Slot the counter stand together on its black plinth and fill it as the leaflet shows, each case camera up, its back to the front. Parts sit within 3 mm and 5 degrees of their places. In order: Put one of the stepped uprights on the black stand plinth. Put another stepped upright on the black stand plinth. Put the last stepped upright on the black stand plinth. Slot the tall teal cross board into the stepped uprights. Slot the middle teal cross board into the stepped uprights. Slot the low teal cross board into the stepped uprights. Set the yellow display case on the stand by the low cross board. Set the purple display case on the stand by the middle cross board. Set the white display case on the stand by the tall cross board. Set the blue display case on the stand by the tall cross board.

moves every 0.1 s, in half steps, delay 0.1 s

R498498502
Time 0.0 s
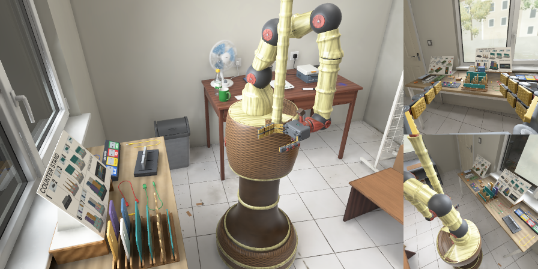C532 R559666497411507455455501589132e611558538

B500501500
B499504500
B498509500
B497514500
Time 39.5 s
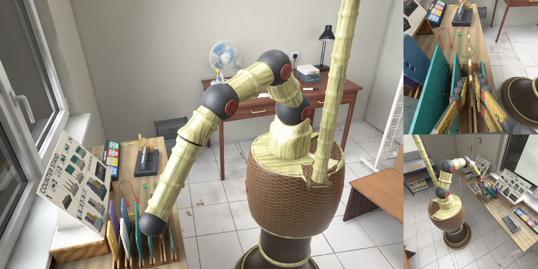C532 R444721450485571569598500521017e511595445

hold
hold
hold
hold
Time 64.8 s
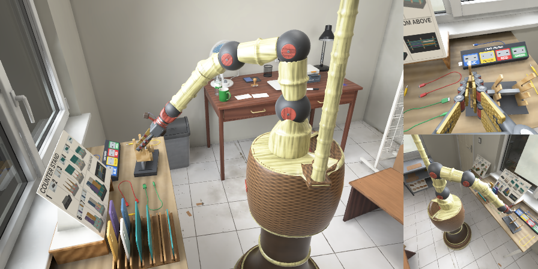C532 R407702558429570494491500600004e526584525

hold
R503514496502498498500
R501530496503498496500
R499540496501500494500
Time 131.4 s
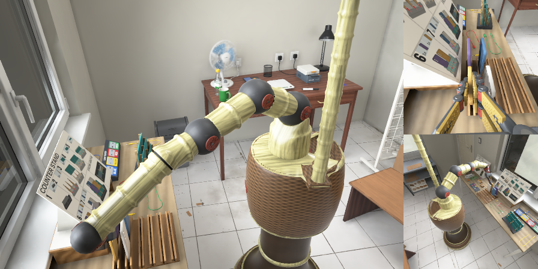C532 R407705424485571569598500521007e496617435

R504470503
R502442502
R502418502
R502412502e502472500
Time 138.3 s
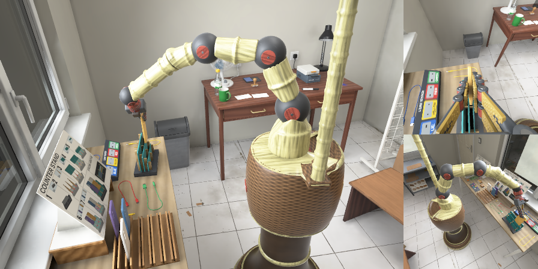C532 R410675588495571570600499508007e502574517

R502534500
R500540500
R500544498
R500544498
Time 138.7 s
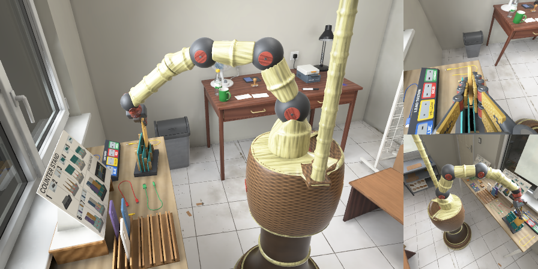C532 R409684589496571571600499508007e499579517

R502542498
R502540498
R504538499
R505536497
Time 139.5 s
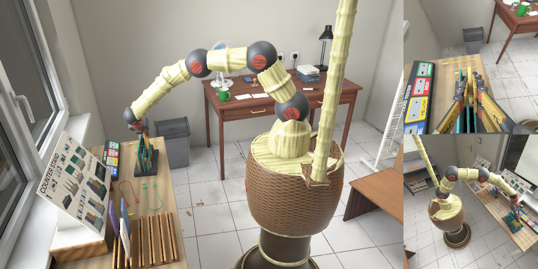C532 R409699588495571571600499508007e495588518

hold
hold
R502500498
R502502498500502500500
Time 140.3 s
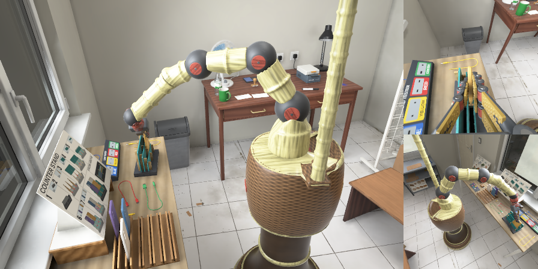C532 R409700588496571570600499507007e495589518

hold
hold
R502496498
hold
R502496498500500500512
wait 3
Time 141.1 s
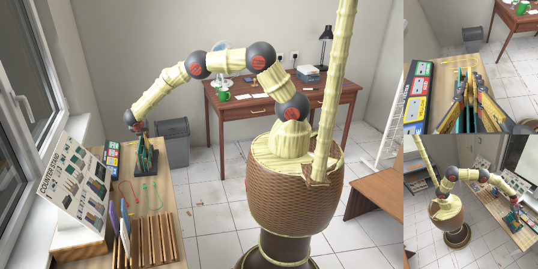C532 R409700588496571570600499507007e494589519

hold
hold
hold
hold
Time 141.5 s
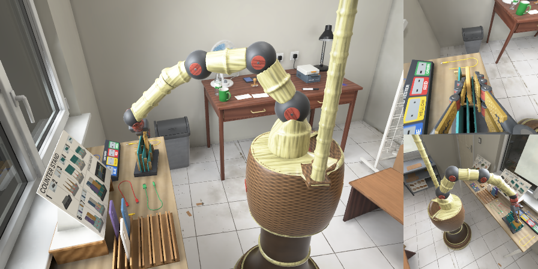C532 R409700588496571570600499507019e494589519

hold
R500496498
R498496498
R498496498
R498496500
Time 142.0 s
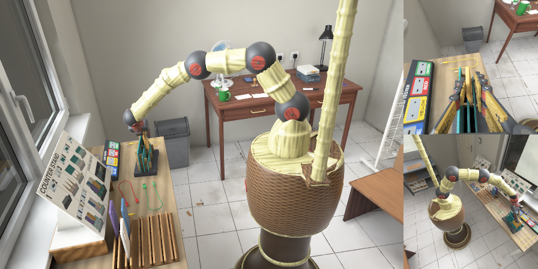C532 R409700588496571570600499507019e494589518

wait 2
R502496498
hold
R503494494
R504478478
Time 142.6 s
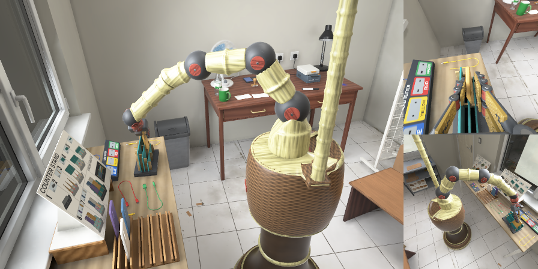C532 R408700588496571570600499507019e494589518

R503458460
R504440444
R506438434500500500505
R504454421
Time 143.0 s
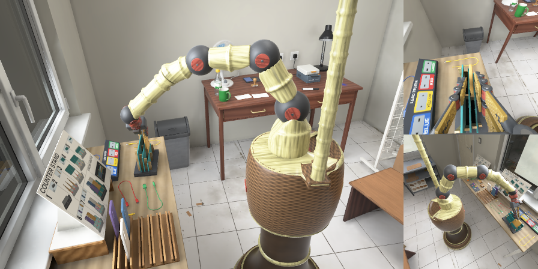C532 R409690577495571571600499507019e497581512

R500478409500498500500
R498494400
R495500395500498500500
R495498395500498500500
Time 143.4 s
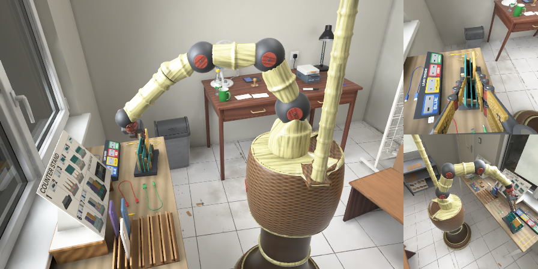C532 R408688557494571571600500509024e498578502

R497500396500496500500
R499500396
R499500396498498500500
R496500398498496500500
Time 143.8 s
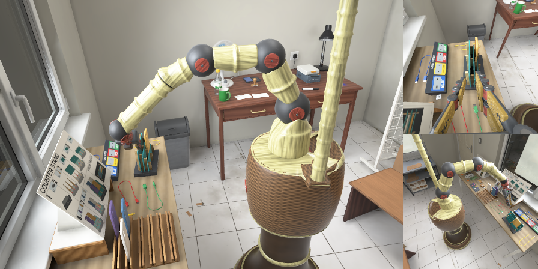C532 R407689534492570571599500511024e498578491

R494500397
R496500398500498500500
R496500400500496500500
R496500400
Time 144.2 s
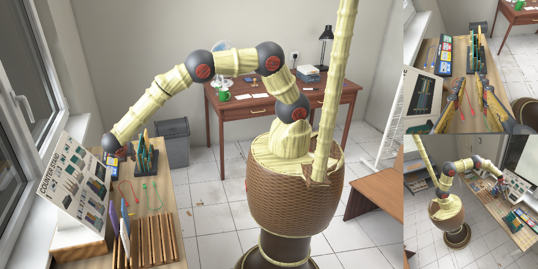C532 R405689511490570570599500514024e497580480

R496500400498498500500
R496500398498496500500
R498502400500496500500
R496500400500496502500
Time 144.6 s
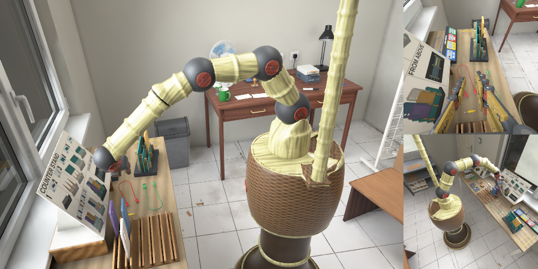C532 R404690489489570570599500516024e496583468

R496500398
R496498398498496500500
R496500400
R496500402500496500500
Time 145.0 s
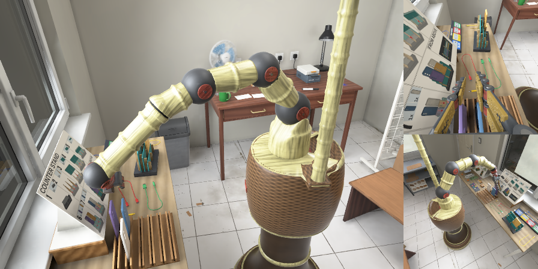C532 R403690466487571570598500518024e495589457

R497500404500496502500
R499500418
R499498441
R500498465
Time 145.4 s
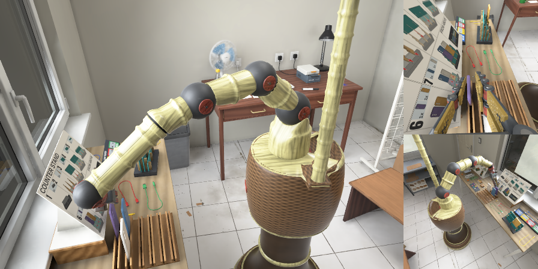C532 R402691448486570570598500520024e494596447

R501498482500498500500
R501496494
hold
Re509550504
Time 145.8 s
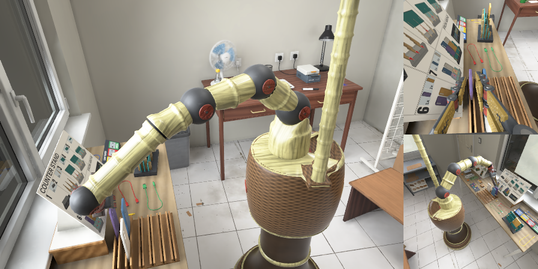C532 R402691445485570570598500521024e494597446

Re509550504
Re509552506
Re509552506
R503496505
R503496507
Re509550506
Re509550506
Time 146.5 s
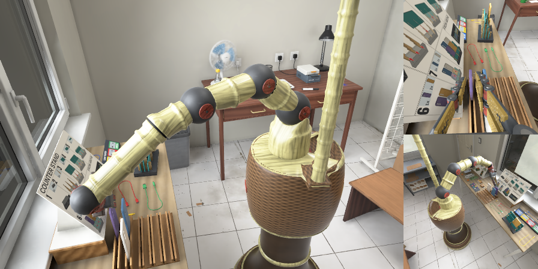C532 R402691446485570570598500521024e494597446

R504496503
Re509550506
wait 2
R502514509
R501532516498500500500
R500544522
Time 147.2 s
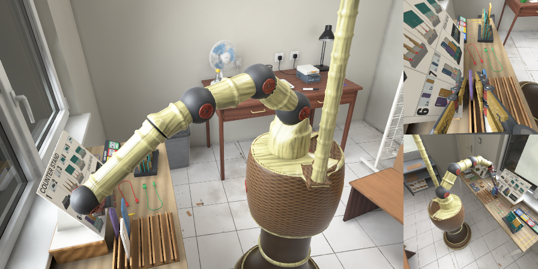C532 R402694446485570569598500521024e493598447

R498540522
R499536518
R501526514
R501514508500498502500
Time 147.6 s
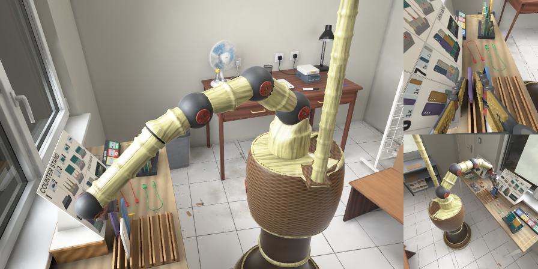C532 R401703450486571569598500521024e492603448

R503508507
R503502505
hold
hold
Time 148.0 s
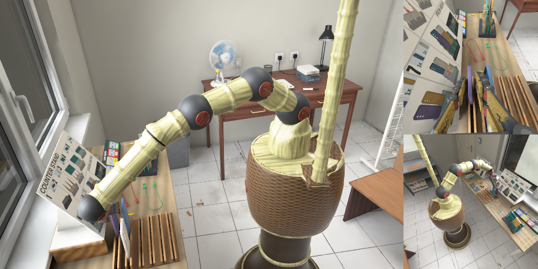C532 R401705451485571569598500521024e492603448

R502496502500500500482
hold
hold
hold
hold
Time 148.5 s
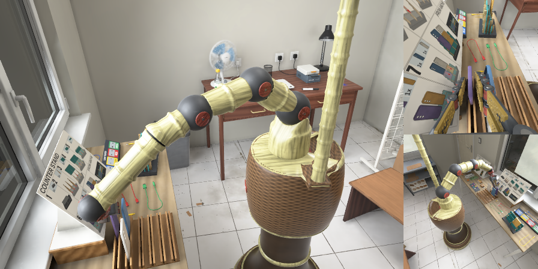C532 R400705451485571569598500521024e492603448

hold
hold
hold
hold
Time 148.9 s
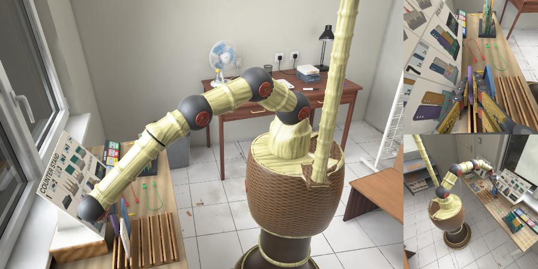C532 R401705451485571569598500521007e492604448

hold
hold
hold
R502470502
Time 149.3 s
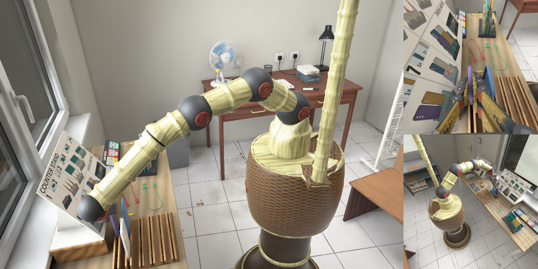C532 R401705451485571569598500521007e491604448

R502442502
R502420502
R502412502
R501402506
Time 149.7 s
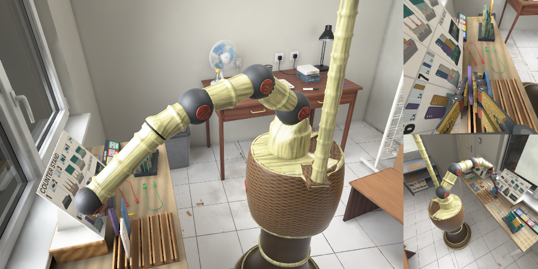C532 R401694451485571569598500522007e494594449

R504396513
R505396527500502500500
R509402542
R513416563500504498500
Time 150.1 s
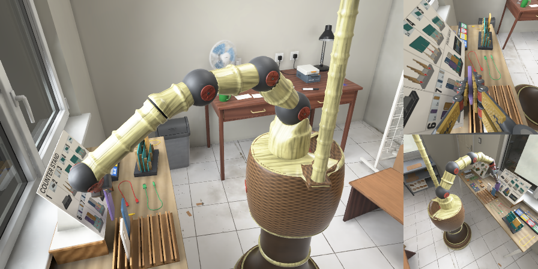C532 R401673455485571569598501521007e498579454

R516432580500504498500
R517456595500506498500
R519474599500506500500
R518492603500506500500
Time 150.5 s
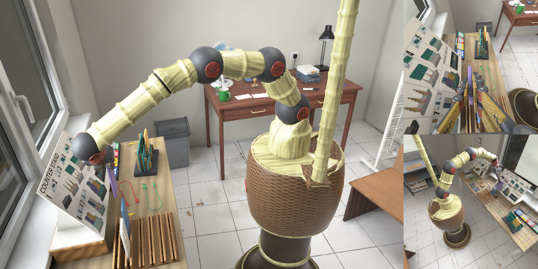C532 R404661472487571569598500518007e502568464

R518500603500506500500
R519508605500506498500
R519508605500506500500
R520508603500506500500
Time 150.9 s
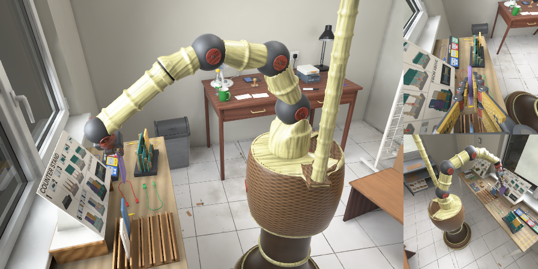C532 R407662495490571569599499514007e504563475

R520508603
R520508603500504500500
R520510603500506500500
R519514597
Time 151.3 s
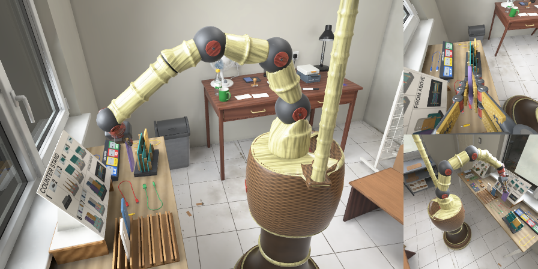C532 R411665517493572569599499511007e505561485

R516516590500504498500
R513520572
R511520553502502500500
R509516530
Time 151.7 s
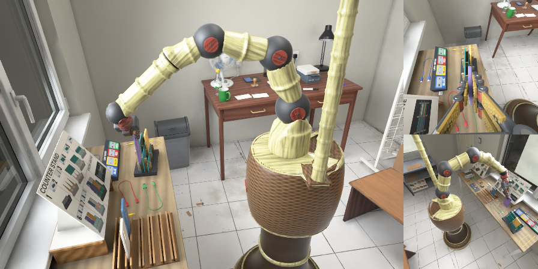C532 R414669534495572569600498508007e505562492

R506510513500502500500
R503504505
hold
hold
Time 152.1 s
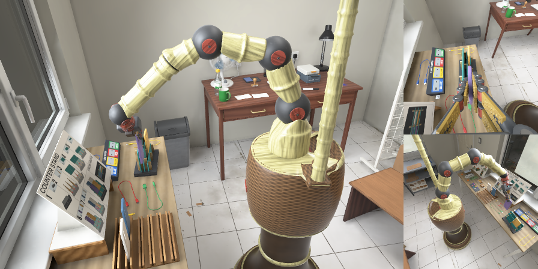C532 R414672537496572570600498507007e504563493

R502496500
Re502520498
Re502520498
hold
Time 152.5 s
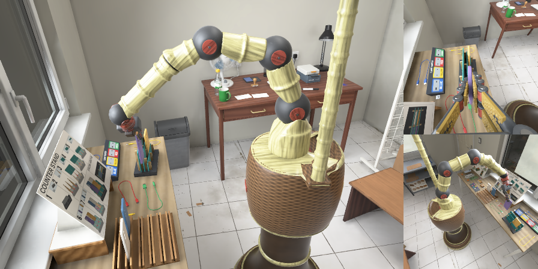C532 R414672537496572570600499507007e505564493

hold
R501498527
R499498553
R496498579
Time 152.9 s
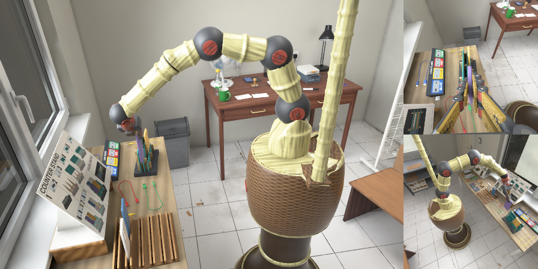C532 R414672542496571570600498507007e504564495

R494498590502500502500
R495498593
R497498585
R496500566
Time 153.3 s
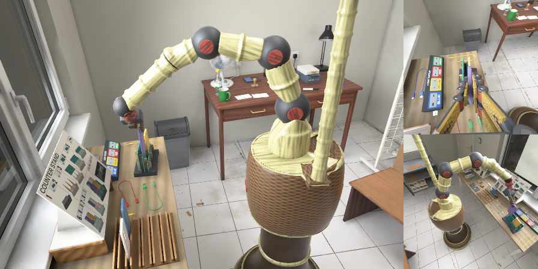C532 R412672561496571570600499507007e503565504

R498506546
R500508522
R501506508
R502502500
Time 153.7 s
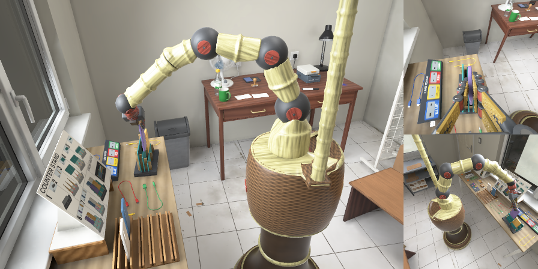C532 R411674567496571570600499507007e502567507

hold
hold
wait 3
R503498496
hold
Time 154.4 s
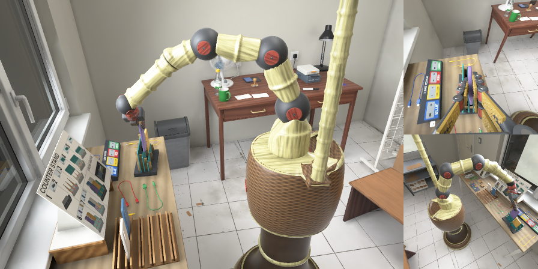C532 R412675567496571570600499507007e502567507

R502496498
hold
R502496500
R502500500
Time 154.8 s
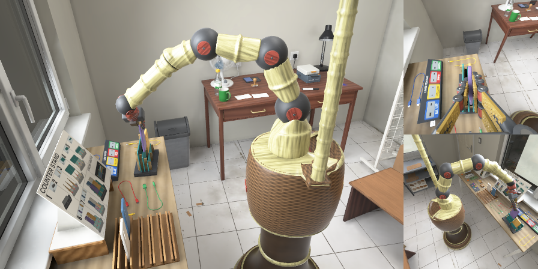C532 R412675567496571570600499507007e502567507

R502508502
R502520502
R502534502500498498500
R500542500
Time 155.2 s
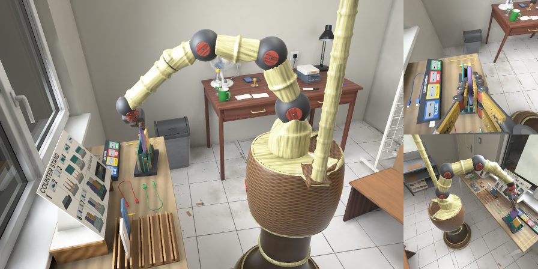C532 R411678567496571570600499507007e500570507

R500544500
R500542498
R502542500500500502500
R504542499
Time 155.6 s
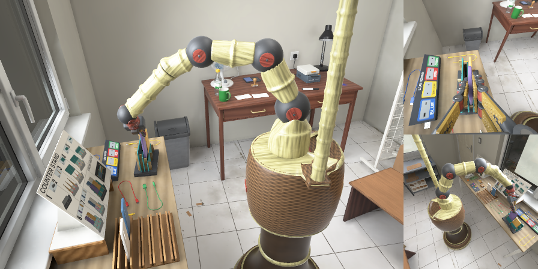C532 R411688567496571571600498508007e496576507

R506540501
R504536499
R504526501
R502514500
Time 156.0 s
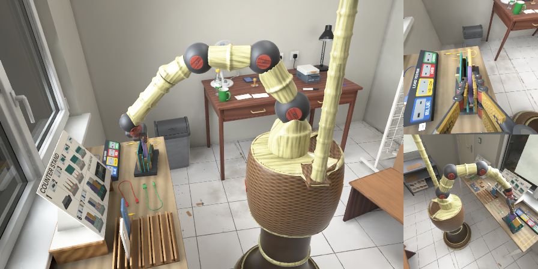C532 R411697567496571570600498508007e494581508

R502506500
hold
hold
hold
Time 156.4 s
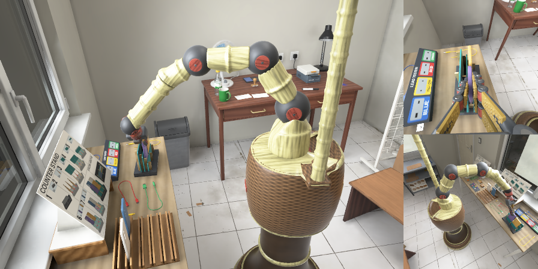C532 R411699567495571570600499508007e494582508

R504498499
R504502499
R504504499
R502504498
hold
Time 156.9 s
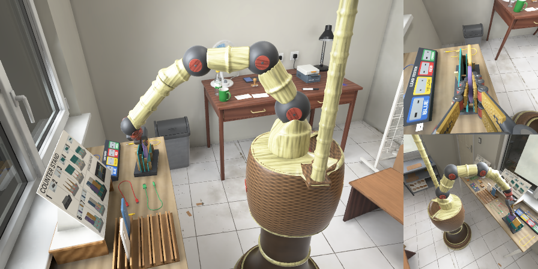C532 R411700567495571570600499508007e494583508

hold
hold
R504496501500500500512
Re496520497
hold
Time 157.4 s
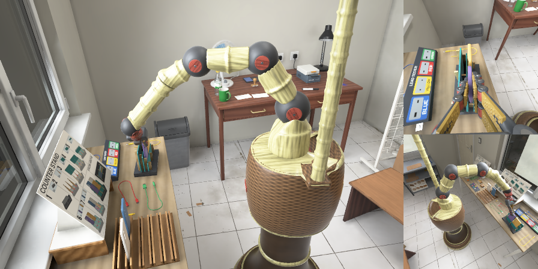C532 R411701567495571570600499508007e494583508

hold
hold
hold
R500496500
